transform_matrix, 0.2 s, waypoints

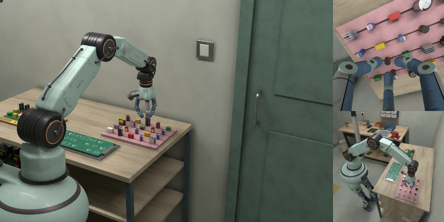R 614 -25 109, -1 0 -100, 78 63 -1, 25, tips 0 -21 146, 18 10 147, -18 10 146. Base. Camera -924 -955 918, 81 43 -40, 47 -88 1
matrix: -0.627 0.779 -0.006 0.614 0.779 0.627 -0.002 -0.025 0.002 -0.006 -1.000 0.109; gripper: 0.025; thumb: 0.000 -0.021 0.146; index: 0.018 0.010 0.147; middle: -0.018 0.010 0.146
base: 0.000 0.000 0.000

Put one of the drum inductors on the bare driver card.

matrix: -0.528 0.849 0.001 0.639 0.849 0.528 -0.005 -0.037 -0.005 -0.002 -1.000 0.090; gripper: 0.026; index: 0.018 0.011 0.147; middle: -0.018 0.011 0.147
